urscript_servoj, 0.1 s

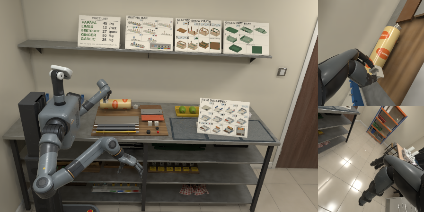R joints 2 65 1 138 48 -83 43, 493 -303 185, -1 0 -100, 100 -1 -1, 96, tips 17 -13 122, 29 106 123, 6 107 125, -18 107 121. L joints -17 33 50 119 6 -101 24, 218 697 169, -23 12 -96, -32 -95 -4, 9, tips 17 -29 123, 25 -63 125, 6 -45 64, -14 -42 56. Torso joints 676. Base. Camera 550 -1413 1131, 7 90 -43, 100 -5 6
servoj([0.0272, 1.1412, 0.0123, 2.4065, 0.8448, -1.4491, 0.7552]) # right
rq_move(0) # right
set_thumb([0.017, -0.013, 0.122]) # right
set_index([0.029, 0.106, 0.123]) # right
set_middle([0.006, 0.107, 0.125]) # right
set_ring([-0.018, 0.107, 0.121]) # right
servoj([-0.2980, 0.5727, 0.8786, 2.0717, 0.1080, -1.7568, 0.4234]) # left
rq_move(231) # left
set_thumb([0.017, -0.029, 0.123]) # left
set_index([0.025, -0.063, 0.125]) # left
set_middle([0.006, -0.045, 0.064]) # left
set_ring([-0.014, -0.042, 0.056]) # left
set_torso([0.676])
set_base([0.000, 0.000, 0.0000])

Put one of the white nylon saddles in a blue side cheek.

servoj([0.0077, 1.1397, 0.0331, 2.4242, 0.8451, -1.4525, 0.7558]) # right
set_index([0.029, 0.106, 0.124]) # right
servoj([-0.3048, 0.5663, 0.8922, 2.0806, 0.1151, -1.7553, 0.4172]) # left
rq_move(255) # left
set_thumb([0.025, -0.061, 0.110]) # left
set_index([0.023, -0.032, 0.109]) # left
set_ring([-0.013, -0.042, 0.056]) # left
set_base([-0.030, 0.000, -0.0003])
